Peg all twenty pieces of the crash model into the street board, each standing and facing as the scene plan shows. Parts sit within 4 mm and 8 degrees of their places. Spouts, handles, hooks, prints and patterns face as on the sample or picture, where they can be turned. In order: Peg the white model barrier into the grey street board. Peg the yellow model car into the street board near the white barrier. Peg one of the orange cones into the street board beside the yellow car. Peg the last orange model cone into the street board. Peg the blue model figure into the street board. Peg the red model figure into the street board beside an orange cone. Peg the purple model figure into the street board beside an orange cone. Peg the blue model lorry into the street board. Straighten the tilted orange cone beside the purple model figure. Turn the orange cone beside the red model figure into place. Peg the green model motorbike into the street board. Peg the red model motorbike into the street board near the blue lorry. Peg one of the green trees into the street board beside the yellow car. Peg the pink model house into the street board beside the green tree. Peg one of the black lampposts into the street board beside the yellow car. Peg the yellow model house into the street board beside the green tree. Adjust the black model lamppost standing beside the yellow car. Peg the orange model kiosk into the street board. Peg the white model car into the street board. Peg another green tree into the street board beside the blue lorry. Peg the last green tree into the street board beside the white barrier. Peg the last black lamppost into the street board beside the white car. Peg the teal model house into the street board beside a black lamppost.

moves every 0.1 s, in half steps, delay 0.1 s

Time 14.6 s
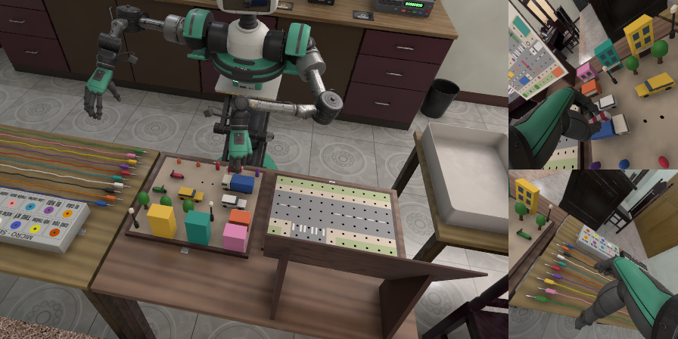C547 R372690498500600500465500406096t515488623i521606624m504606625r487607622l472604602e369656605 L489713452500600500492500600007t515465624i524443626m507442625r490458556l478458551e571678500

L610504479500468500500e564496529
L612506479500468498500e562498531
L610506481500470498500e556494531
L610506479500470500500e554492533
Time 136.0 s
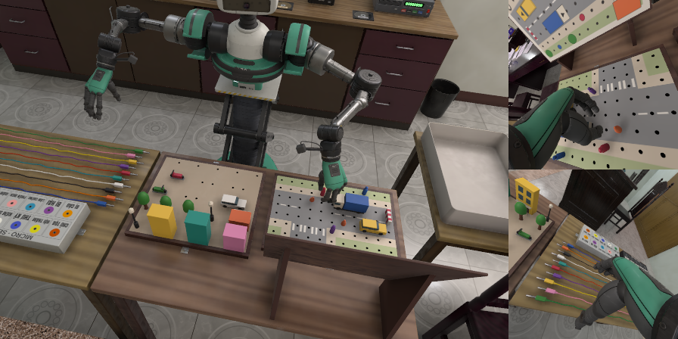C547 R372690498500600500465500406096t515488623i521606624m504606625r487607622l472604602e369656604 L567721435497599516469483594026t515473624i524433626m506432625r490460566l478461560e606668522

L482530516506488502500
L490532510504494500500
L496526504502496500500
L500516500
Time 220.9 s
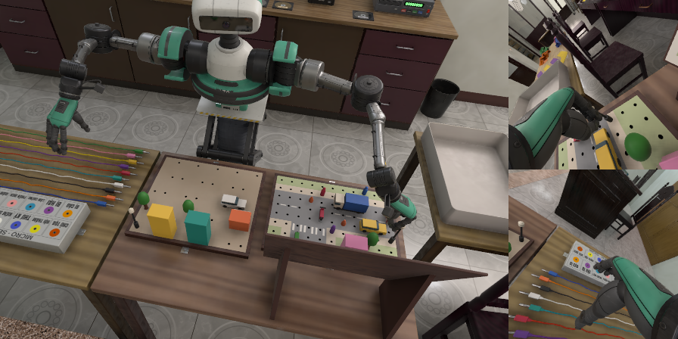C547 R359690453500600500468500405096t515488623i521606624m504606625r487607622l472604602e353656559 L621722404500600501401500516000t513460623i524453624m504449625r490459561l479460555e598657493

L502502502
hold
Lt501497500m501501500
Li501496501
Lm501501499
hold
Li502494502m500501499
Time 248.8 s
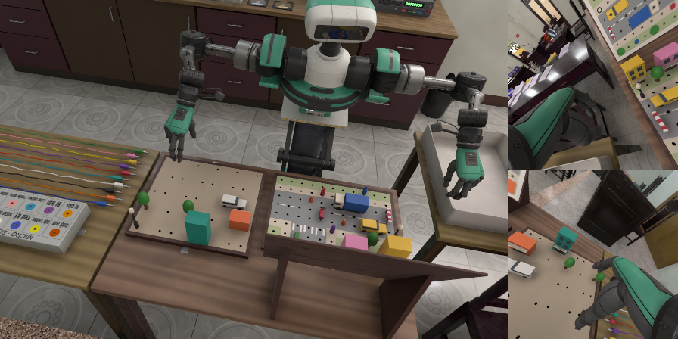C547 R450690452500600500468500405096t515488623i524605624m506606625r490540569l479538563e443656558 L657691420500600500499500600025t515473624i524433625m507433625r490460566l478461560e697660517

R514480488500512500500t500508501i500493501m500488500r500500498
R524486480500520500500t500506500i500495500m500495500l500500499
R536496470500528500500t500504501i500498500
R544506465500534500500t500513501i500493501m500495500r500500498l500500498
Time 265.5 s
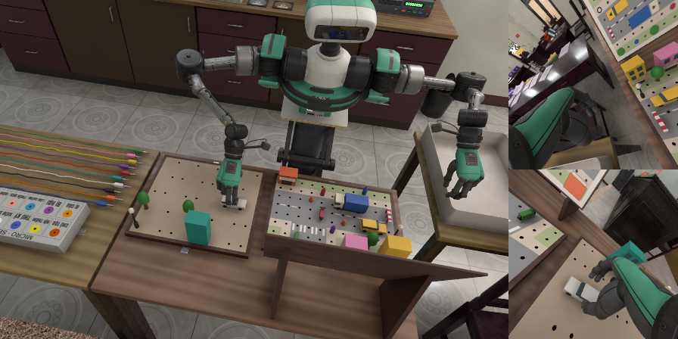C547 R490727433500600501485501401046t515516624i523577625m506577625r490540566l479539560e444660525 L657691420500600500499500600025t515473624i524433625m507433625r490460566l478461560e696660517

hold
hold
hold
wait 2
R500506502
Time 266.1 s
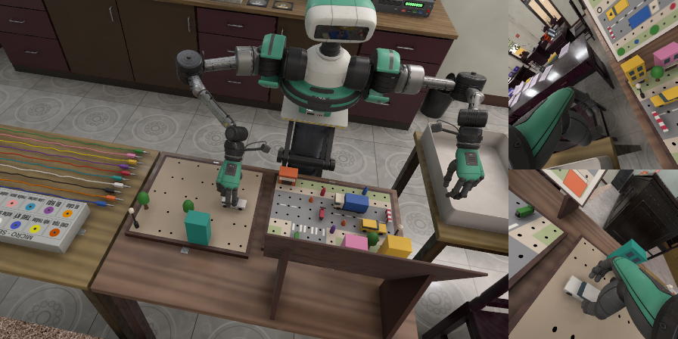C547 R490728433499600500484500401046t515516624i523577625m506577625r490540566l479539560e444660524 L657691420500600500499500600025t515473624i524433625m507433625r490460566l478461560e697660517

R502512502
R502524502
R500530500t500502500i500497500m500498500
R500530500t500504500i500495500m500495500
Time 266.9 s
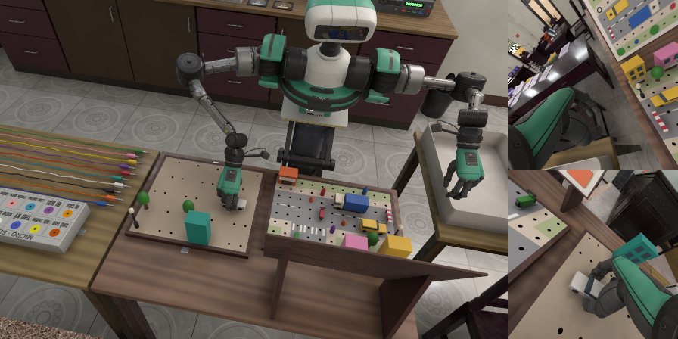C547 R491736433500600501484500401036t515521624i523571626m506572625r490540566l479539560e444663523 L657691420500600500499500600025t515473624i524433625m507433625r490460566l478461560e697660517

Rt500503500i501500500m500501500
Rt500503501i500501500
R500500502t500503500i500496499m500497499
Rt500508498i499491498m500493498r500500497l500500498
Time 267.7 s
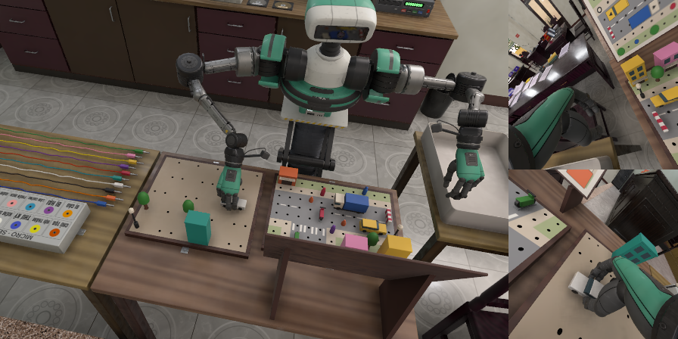C547 R490735433499600501484500401030t516524624i524569625m507569625r490540563l479539557e444663523 L657691420500600500499500600025t515473624i524433625m507433625r490460566l478461560e697660517

R504468500l500500498
R520466498r500500497l500500498
R540468494e508486474
R566476489r500501497l500501498e517484452
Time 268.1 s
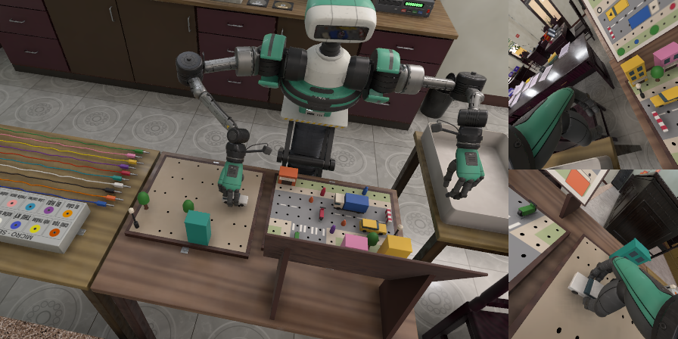C547 R493729433500600500484500401030t515523624i524568626m506569625r490540560l479540554e444661523 L656690420500600500499500600025t515473624i524433625m507433625r490460566l478461560e696660517

R584484485
R594490485
R596494487m500493498r499501498l500501498
R596498487e543498426
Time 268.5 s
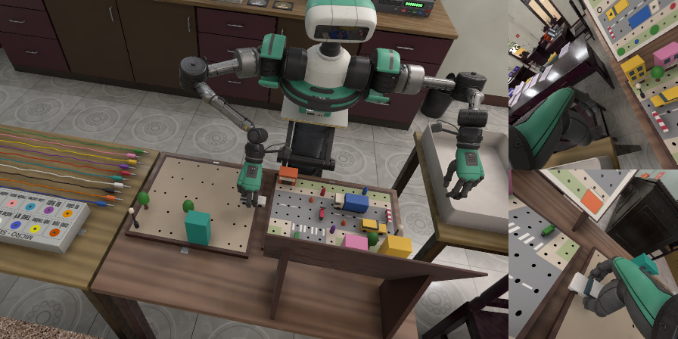C547 R510727430499600500484500401030t515523624i524568626m506569625r490541558l479541552e449659511 L657691420500600500499500600025t515473624i524433625m507433625r490460566l478461560e697660517

R592500485e549498429
R582504487r500502499e547502439
R570508489498500498500e547504449
R550516493
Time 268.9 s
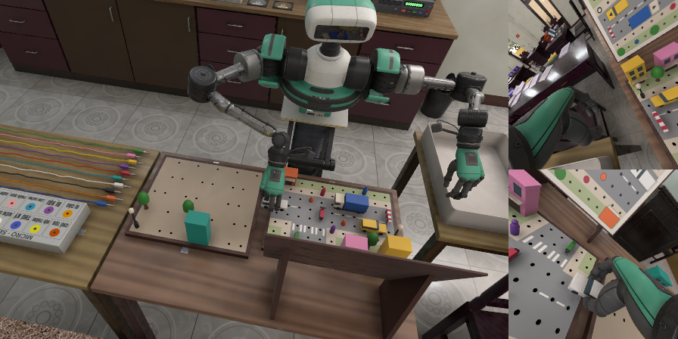C547 R528727427499600500484500401030t515523624i524568626m506569625r490542556l478541551e459659497 L657691420500600500499500600025t515473624i524433625m507433625r490460566l478461560e696660517

R532516496
R516516498
R506510500
hold
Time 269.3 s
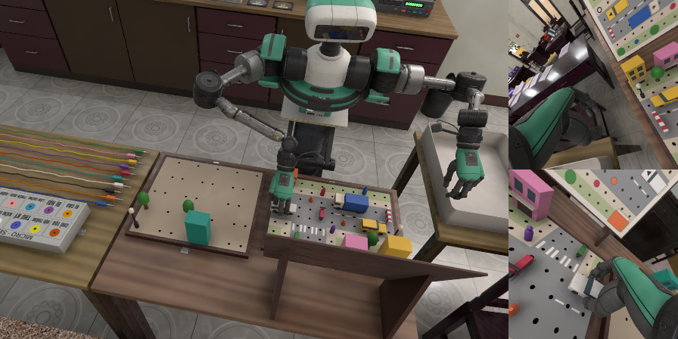C547 R534730426500600500484500401030t515523624i524568626m506569625r490543556l478541551e464661491 L657691420500600500499500600025t515473624i524433625m507433625r490460566l478461560e697660517

hold
hold
R500500500
hold
Rt503517496i498490497
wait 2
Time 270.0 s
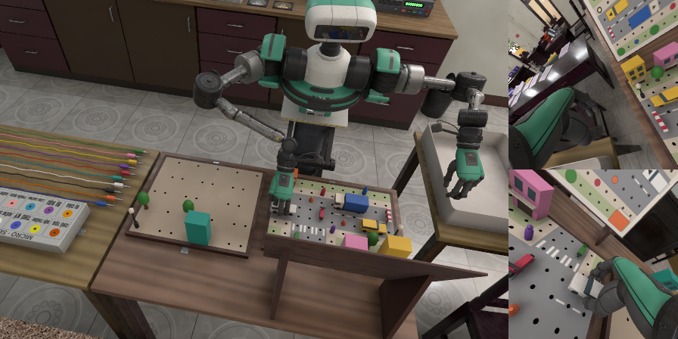C547 R534731426500600500484500401030t515523624i524568626m506569625r490543556l478541551e464662491 L657691420500600500499500600025t515473624i524433625m507433625r490460566l478461560e697660517

hold
hold
R498498500
hold
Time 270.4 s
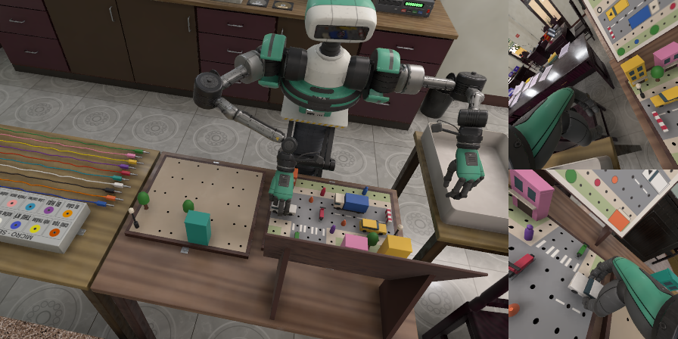C547 R534731426500600500484500401030t516523624i523568625m506568625r490543556l478541551e464662491 L657691420500600500499500600025t515473624i524433625m507433625r490460566l478461560e697660517

hold
R500498502
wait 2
R498502498500498500500t501517496
R498506498500496500500
R498508498
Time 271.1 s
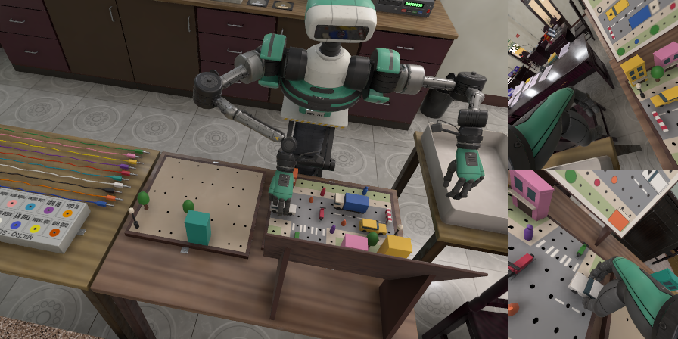C547 R533731426500600500485500401030t516523624i523568625m506568625r490543556l478541551e464662491 L657691420500600500499500600025t515473624i524433625m507433625r490460566l478461560e697660517

R500506500
R500508500
R500510502
R500508502
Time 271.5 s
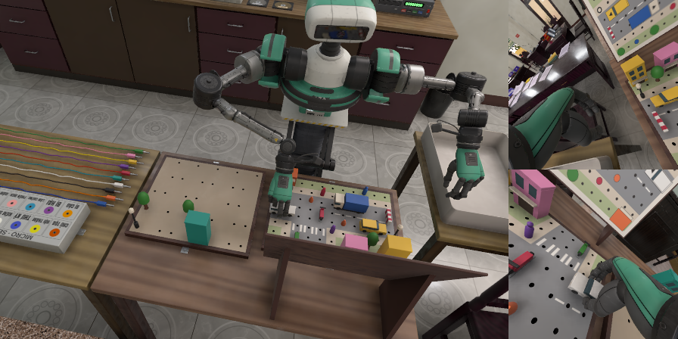C547 R533733426500600500486500401030t516523624i523568625m506568625r490543556l478541551e464662492 L657691420500600500499500600025t515473624i524433625m507433625r490460566l478461560e697660517

hold
hold
hold
hold
R498506500t501524493i499487497m500490497
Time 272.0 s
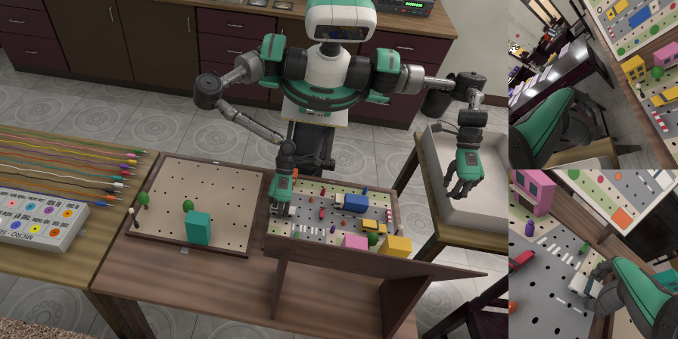C547 R533734426500600500486500401030t516523624i523568625m506568625r490543556l478541551e464663492 L657691420500600500499500600025t515473624i524433625m507433625r490460566l478461560e697660517

R498512500t501526492i498486496m500489496
R498518500t501528491i498485496m500488496
R498518502m499488496
R498512502
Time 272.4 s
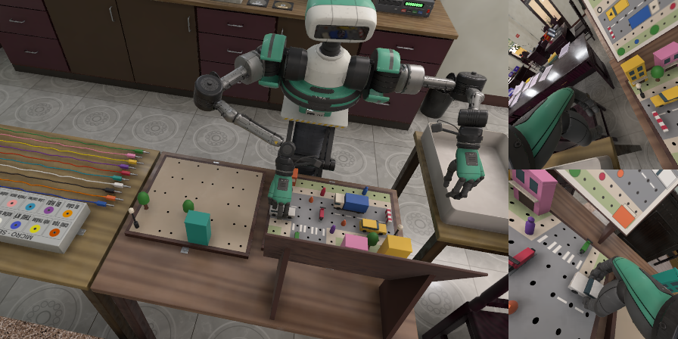C547 R533736426500600500486500401029t516524624i523568625m507568625r490543556l478541551e464664491 L657691420500600500499500600025t515473624i524433625m507433625r490460566l478461560e697660517

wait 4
R498506500t501514497i499492498m500494498
R498502500t500499500i500499500m500499500
Ri500501500m500501500
R500502500t500499500i500502500m500502500
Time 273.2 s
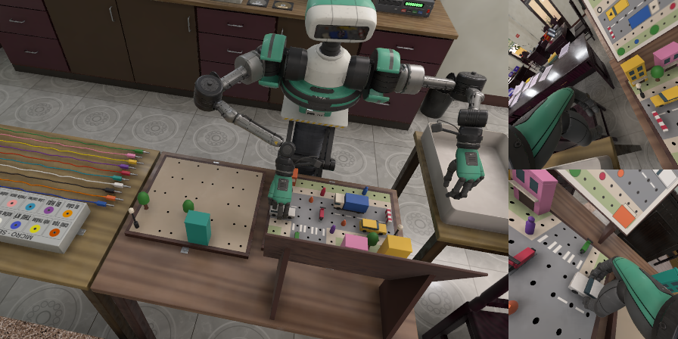C547 R533736426500600499486499401031t516523624i523569626m506569625r490543556l478541551e464664491 L657691420500600500499500600025t515473624i524433625m507433625r490460566l478461560e697660517

R500500500t500499500i500502500m500502500
R500496500t500498500i500503500m500503500
R498484500t500494500i500506500m500506500r500498504l500500502
R496468500m500505500l500499503
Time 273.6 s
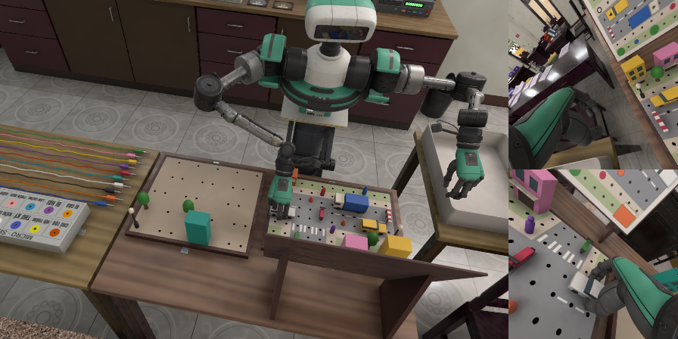C547 R533736426500600500486500401036t516521624i524571626m506571625r490543556l478541551e464664491 L657691420500600500499500600025t515473624i524433625m507433625r490460566l478461560e696660517

R486448500500498502500t500497500r500498507l501498506e486470512
R472436500m500502500r500500504l500499504e478464522
R444430499500496500500t500499500i500501500m500502500r500500503e461466544
R420434499500494498500r500500502l500500502e449474563
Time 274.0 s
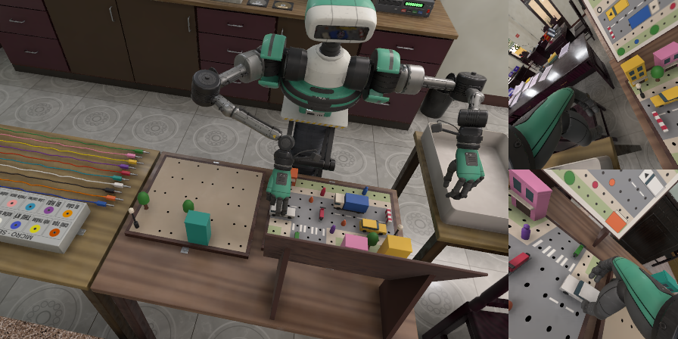C547 R530727426499600500487499401045t515516624i524577626m506576625r490541562l479540556e461660494 L657691420500600500499500600025t515473624i524433625m507433625r490460566l478461560e697660517

R400448499500494500500r500500502e445482575
R392464501500494500500r500500502e449490579
R386478499500494500500r500500502l500500502
R386486499500494500500
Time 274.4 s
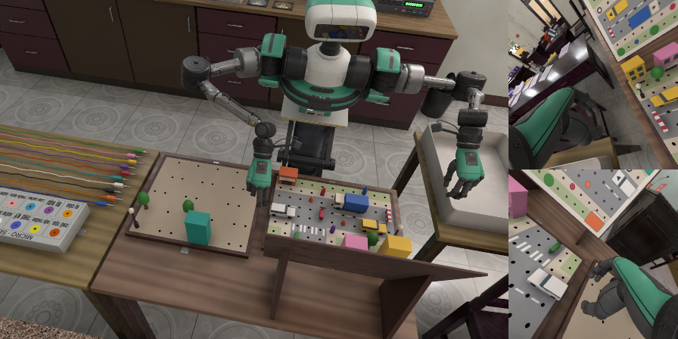C547 R512716426500600499491499400047t515515624i524577626m506578625r490541564l478540558e451655508 L657690420500600500499500600025t515473624i524433625m507433625r490460566l478461560e697659517

R386490499500494500500r500499501l501500501
R386494499500494500500
R384496499500494500500
R384494499500492500500
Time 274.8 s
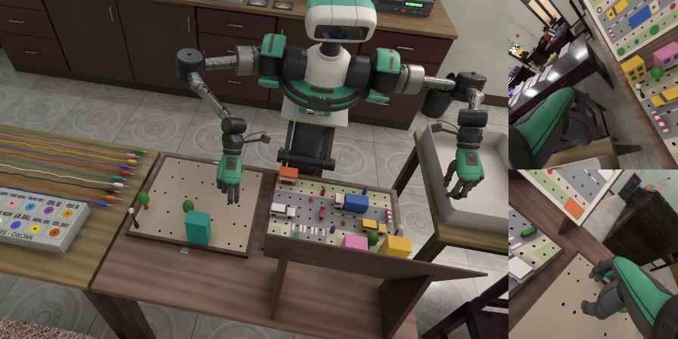C547 R489714425500600500496500400047t515515624i524577626m506578625r490540566l479540559e444657523 L657690420500600500499500600025t515473624i524433625m507433625r490460566l478461560e697660517

R384494499500492502500
R384494499500494502500
R386496501500494502500
R386494501500494500500
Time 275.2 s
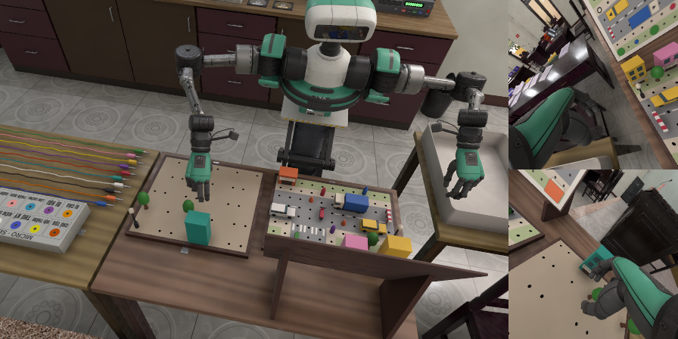C547 R465713425500600500501500400047t515515624i524577626m506578625r490540566l479540559e442659532 L657691420500600500499500600025t515473624i524433625m507433625r490460566l478461560e697660517

R386496499502494500500e498492504
R384494499500494500500
R384496499500492502500
R388500501500492502500
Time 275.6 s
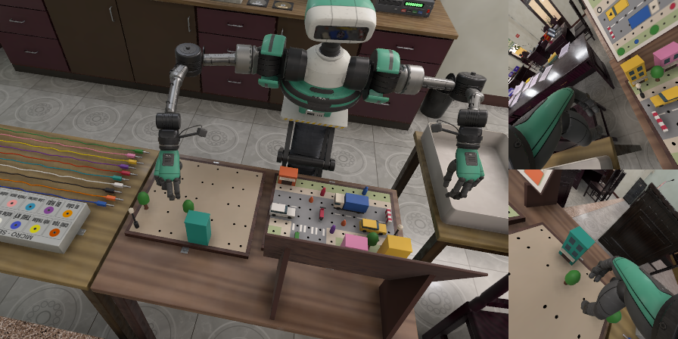C547 R442712425501600500505500400047t515515624i524577626m506578625r490540566l479540559e442658533 L657691420500600500499500600025t515473624i524433625m507433625r490460566l478461560e696660517

R400504501500494502500
R416508501500496502500
R438512499500496502500
R456514499
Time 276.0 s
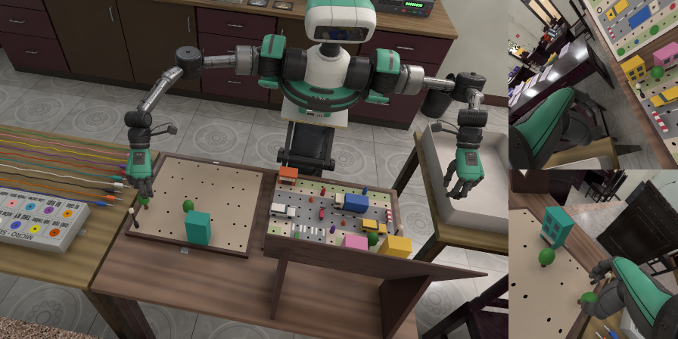C547 R421712425501600500510500400047t515515624i524577626m506578625r490540566l479540559e443659528 L656690420500600500499500600025t515473624i524433625m507433625r490460566l478461560e696660517

R476514500
R492512500
hold
R500502500
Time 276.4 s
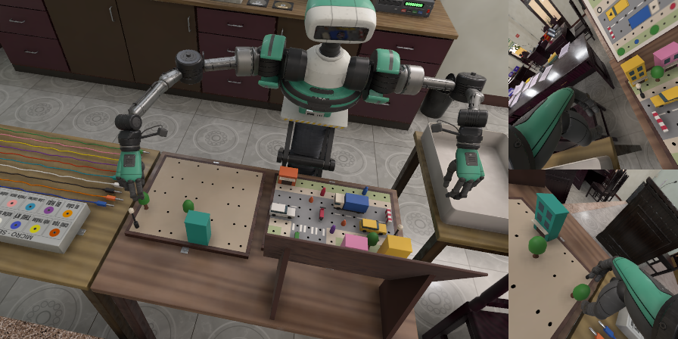C547 R415715425500600500511500401047t515515624i524577626m506578625r490540566l479540559e444660525 L657691420500600500499500600025t515473624i524433625m507433625r490460566l478461560e696660517

hold
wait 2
R500504500
R500512498
R500530498
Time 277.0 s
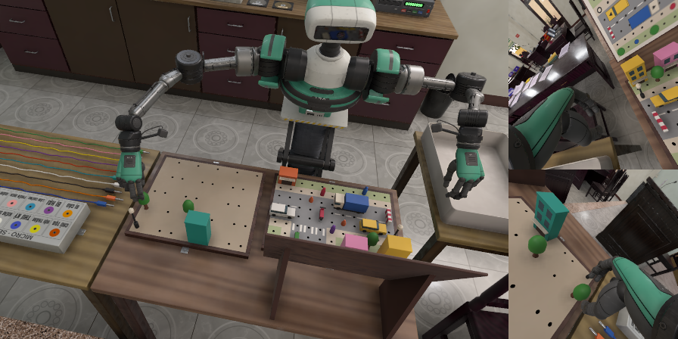C547 R415716425500600500511500401047t515515624i524577626m506578625r490540566l479540559e444660525 L657691420500600500499500600025t515473624i524433625m507433625r490460566l478461560e696660517

R500546500t500503500i500497500m500497500
R500546500t500505500i500494500m500495500
R500534500m500495500
R500518500t499504500i500494500m500495500
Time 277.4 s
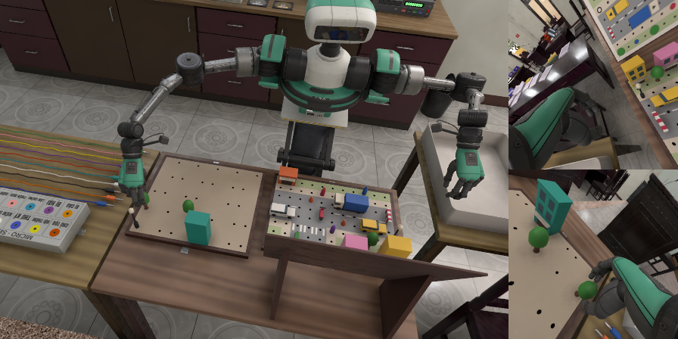C547 R415724425500600500511500401043t516517624i524575626m506576625r490540566l479540559e444663523 L657691420500600500499500600025t515473624i524433625m507433625r490460566l478461560e696660517

Rt499504500i500494500m500495500
R500500500500498500500i500494500m500495500
Rt500499500i500499500m500495500
Rm500495500
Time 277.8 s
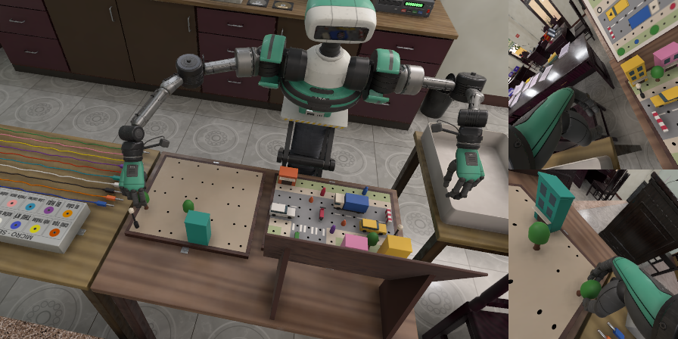C547 R415726425500600500511500401034t515521624i524569626m506570625r490540566l479540559e444663523 L657691420500600500499500600025t515473624i524433625m507433625r490460566l478461560e696660517

Rt501502500i500496499m500499500
Rt501510499i499493499m500498499r500500499
Rt501515497i499492498m500497498r500500497l500500497
R500498502m500496498
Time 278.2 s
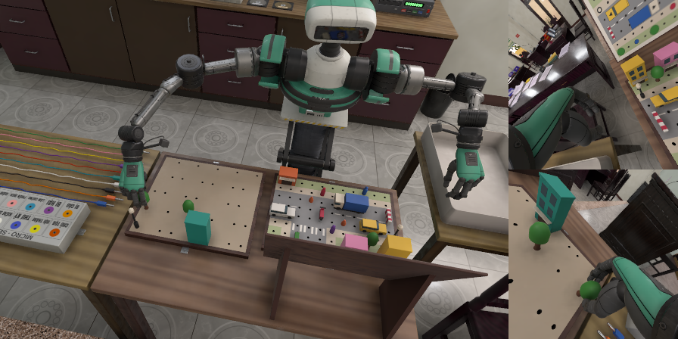C547 R415726424500600500511500401033t515519624i524568626m506567626r490540566l479540559e444664523 L657691420500600500499500600025t515473624i524433625m507433625r490460566l478461560e696660517

R500494500i499492498m500495498r500500497
R500488500t501512498i499491498r500500497l501500498
R502476500l501501498
R504466502t501513498m499494498r500500497l501501498
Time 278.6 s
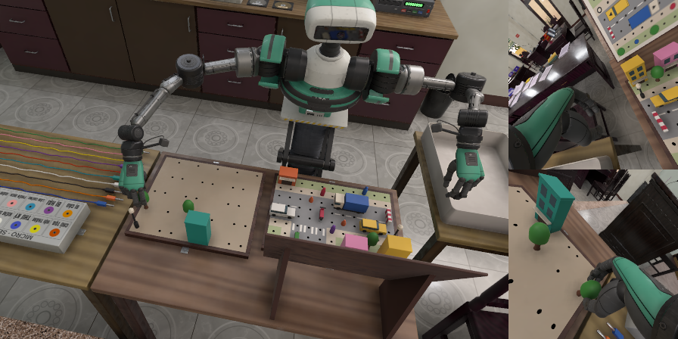C547 R415725425500600500511500401031t515522624i524567626m507568625r490540562l479540556e444663523 L657691420500600500499500600025t515473624i524433625m507433625r490460566l478461560e696660517

R516456502r500500497l500500498
R534454506t502514497l500500498e494476528
R564458511t502515497r500501497l500500498e491480546
R592464517i499491498l500501498e489488552
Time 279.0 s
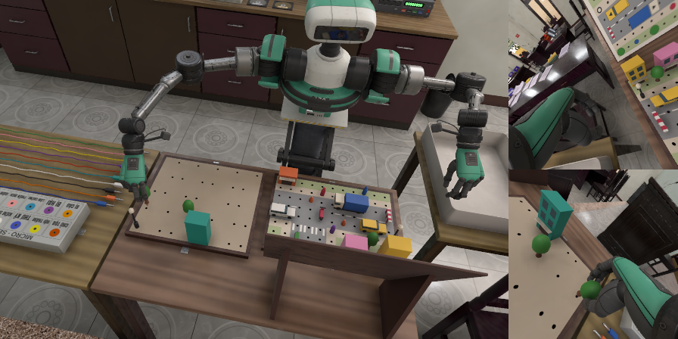C547 R418717425500600500511500401031t514521624i524567626m506567625r490540559l479540553e443660526 L656691420500600500499500600025t515473624i524433625m507433625r490460566l478461560e696660517

R608476519500500498500t502516496i499490497m500494498
R610482519t502518496m500493498r499501499
R610488519l500501499
R610492521r499502499
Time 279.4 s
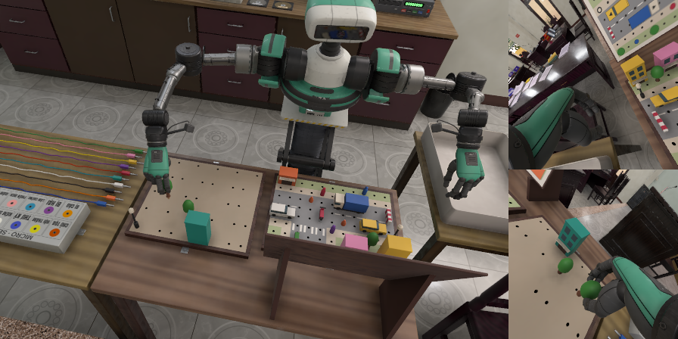C547 R438712429500600500511500401030t514522624i524567626m506567625r490541557l479541551e442659536 L657691420500600500499500600025t515473624i524433625m507433625r490460566l478461560e696660517

R612494521
R612496519
R612496519
R610496519
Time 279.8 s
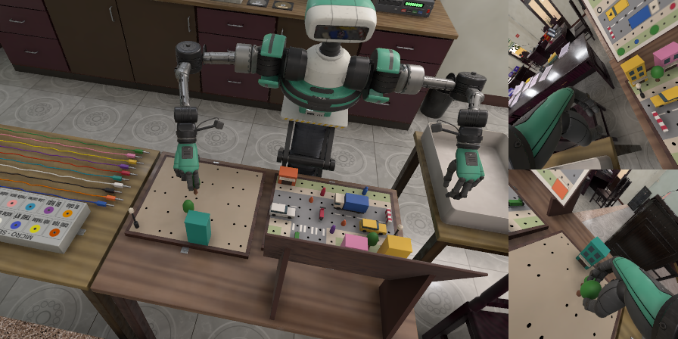C547 R458711432500600500511500401030t514522624i524567626m506567625r490543556l478542551e441659540 L657691420500600500499500600025t515473624i524433625m507433625r490460566l478461560e696660517

R610496519498500500500
R610496519e500490478
R612496521500500498500
R610494519
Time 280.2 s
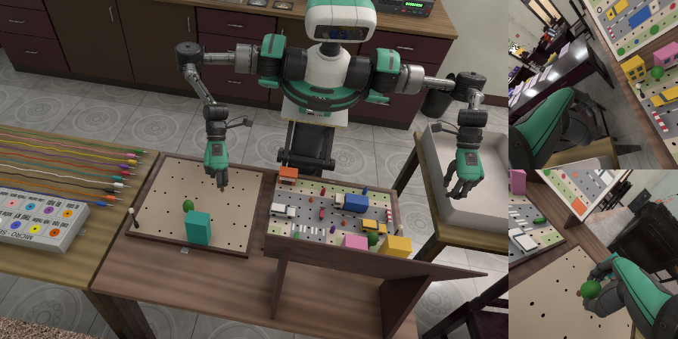C547 R483710437499600499511499401030t514522624i524567626m506567625r490543556l478542551e442659538 L657691420500600500499500600025t515473624i524433625m507433625r490460566l478461560e696660517

R612496521
R610496519
R610496519
R610496521e525484424
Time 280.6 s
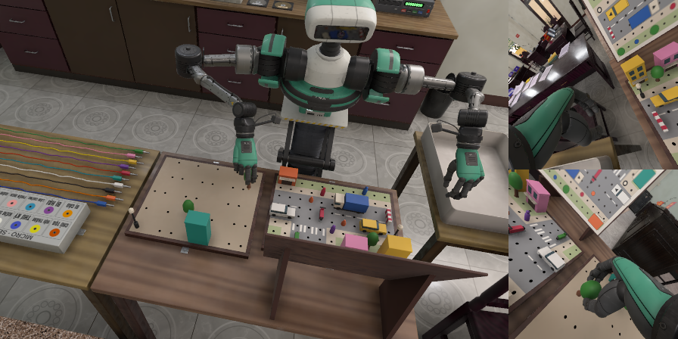C547 R506709441500600499510499401030t514522624i524567626m506567625r490543556l478542551e443657528 L657691420500600500499500600025t515473624i524433625m507433625r490460566l478461560e696660517

R612494521e531482418
R612494519e539482412
R612496519e553482407
R610496521e561482409
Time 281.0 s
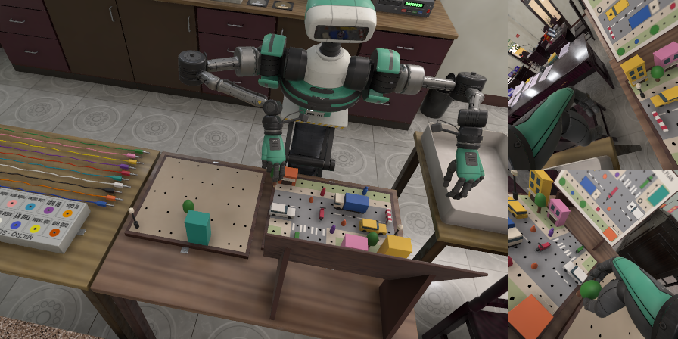C547 R525708445500600499510499401030t514522624i524567626m506567625r490543556l478542551e450654511 L657690420500600500499500600025t515473624i524433625m507433625r490460566l478461560e696660517

R610496521e571484411
R610496521e583488413
R610496519498498498500e589490421
R610496521e595492429
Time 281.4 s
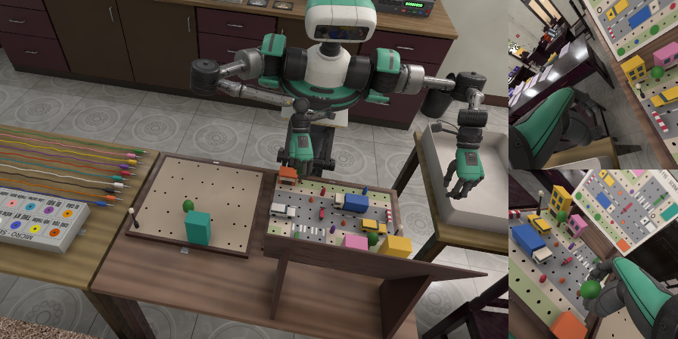C547 R551708449500600499510499401030t514522624i524567626m506567625r490543556l478542551e464650492 L657690420500600500499500600025t515473624i524433625m507433625r490460566l478461560e696660517

R610498521t503517496i498489497e603494435
R610502521500500500500e613500441
R608512519e613506451
R604522519e610508463
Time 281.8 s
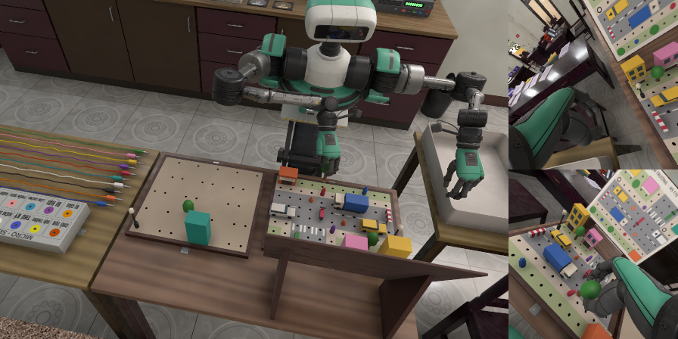C547 R570707453500600498511498401030t514522624i524567626m506567625r490543556l478542551e485649478 L657691420500600500499500600025t515473624i524433625m507433625r490460566l478461560e696660517

R584538517
R560546513
R532548506
R514542502
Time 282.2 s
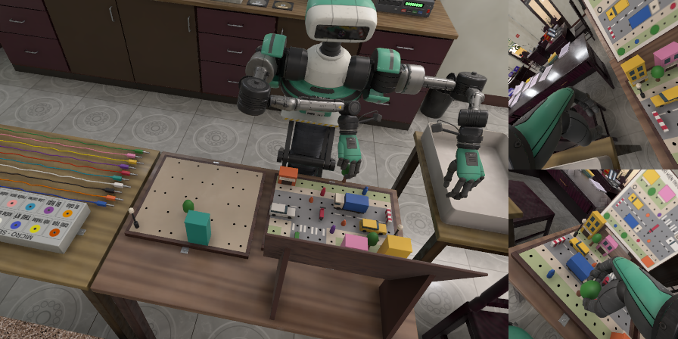C547 R591714456499600498511498401030t515521624i524567626m506567625r490543556l478542551e504652472 L657691420500600500499500600025t515473624i524433625m507433625r490460566l478461560e697660517

R502528500
R500516500
hold
R500502502
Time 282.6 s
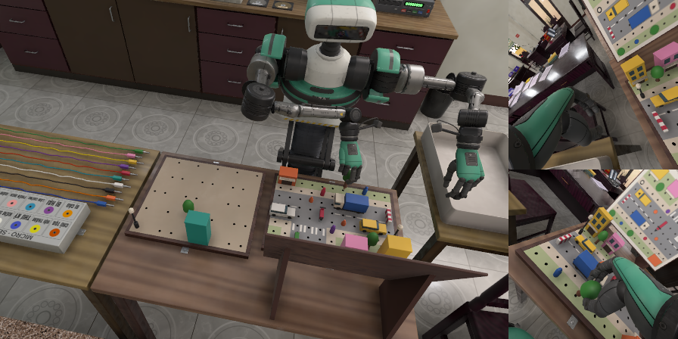C547 R593721456500600498511498401030t515521624i524567626m506567625r490543556l478542551e506656472 L657691420500600500499500600025t515473624i524433625m507433625r490460566l478461560e697660517

hold
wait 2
R498502500
R496506502
R496508502
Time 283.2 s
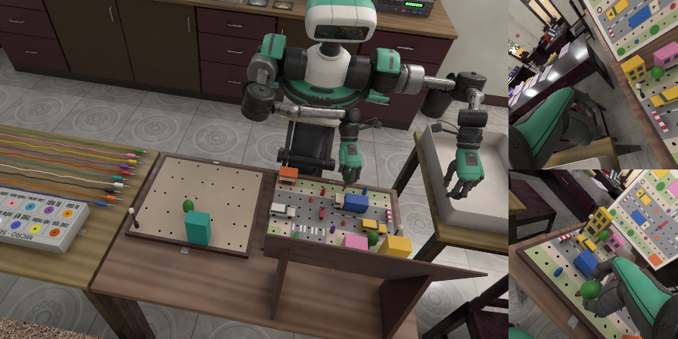C547 R593721457500600497511498401030t515521624i524567626m506567625r490543556l478542551e506656472 L657691420500600500499500600025t515473624i524433625m507433625r490460566l478461560e697660517

R498506500
R500508500500502502500
R500510500
R500508500500500500500
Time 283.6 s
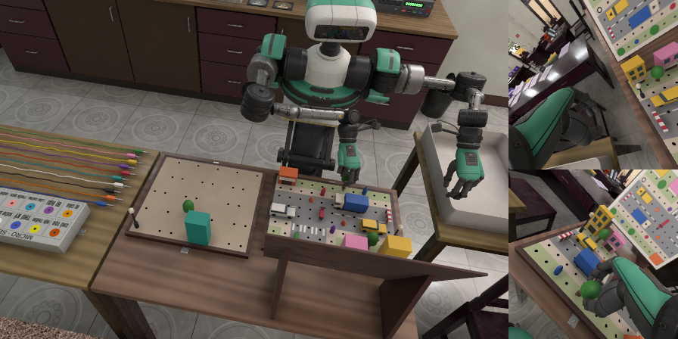C547 R592723457500600498511498401030t515521624i524567626m506567625r490543556l478542551e506657472 L657691420500600500499500600025t515473624i524433625m507433625r490460566l478461560e697660517

hold
hold
hold
hold
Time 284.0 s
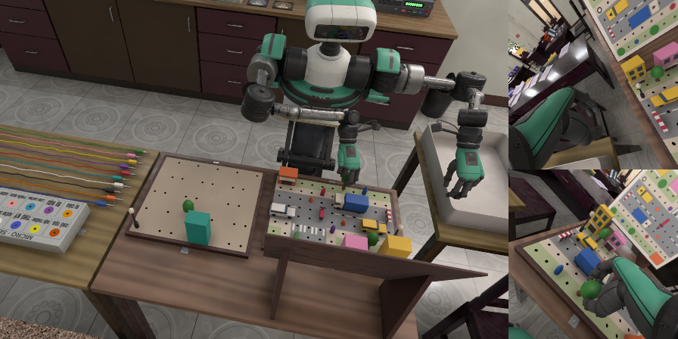C547 R592724457500600497511498401030t515521624i524567626m506567625r490543556l478542551e506657472 L657690420500600500499500600025t515473624i524433625m507433625r490460566l478461560e697660517

R500510498504500502500t502526493i497485496m500490497l500500501
R500514496508500502500t503533489i497481494m500487495
R500516496t504534489
R498516498m500486495
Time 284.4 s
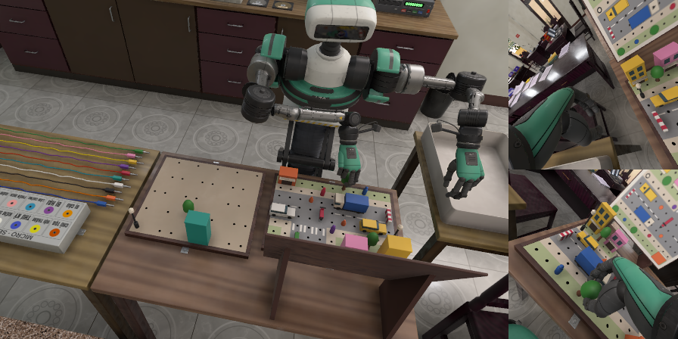C547 R592725456499600501511501401029t514522624i524566626m506566625r490543556l478542551e506658472 L657690420500600500499500600025t515473624i524433625m507433625r490460566l478461560e697660517

Rl501500499
hold
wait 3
R500508502
R500512502
